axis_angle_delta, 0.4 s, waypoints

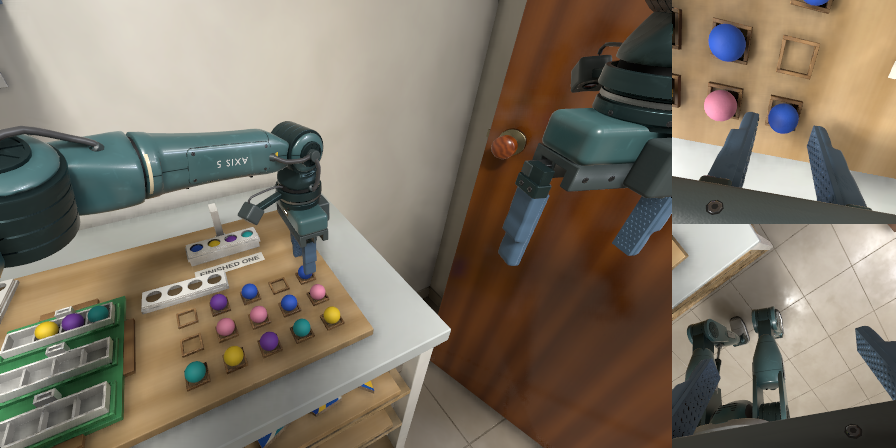R 323 -258 256, 0 0 -100, 0 -100 0, 110. L 552 -5 62, 0 0 -100, 94 34 0, 41. Base. Camera 116 -10 448, 81 -10 -58, -12 -99 0

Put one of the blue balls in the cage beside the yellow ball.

right position: 0.0 0.0 0.0
left position: 0.0 0.0 -2.3; rotation: 0.06 0.11 0.99 0.5
base: 0.0 0.0 0.0
